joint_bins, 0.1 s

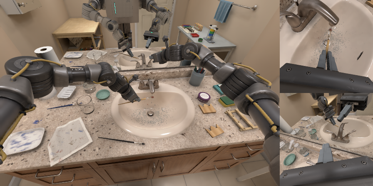R joints 78 24 -66 62 -37 -13 -104, 833 -136 1088, 75 47 -47, 53 -85 0, 0. L joints 91 9 -112 77 -35 4 -87, 630 -35 921, 21 -51 -84, -93 -38 0, 6. Torso joints 763. Base. Head -5 44. Camera 132 -6 1462, 71 -6 -70, -8 -100 0

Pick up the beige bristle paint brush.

128 128 128 128 128 128 128 1 128 128 128 128 128 128 128 0 128 128 128 128 128 128
